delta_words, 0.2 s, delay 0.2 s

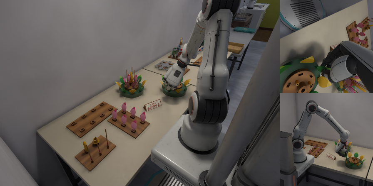R 213 600 950, -15 78 61, -46 49 -74, 0, tips 21 55 176, 33 75 178, 9 74 178, -14 61 79, -31 59 72. Base. Camera 698, 0 57 82, 100 1 0

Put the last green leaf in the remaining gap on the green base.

R left 3 down 7 away 2 tipaway 0 open 1t499510496i499496499m500495498r500500500l501500501
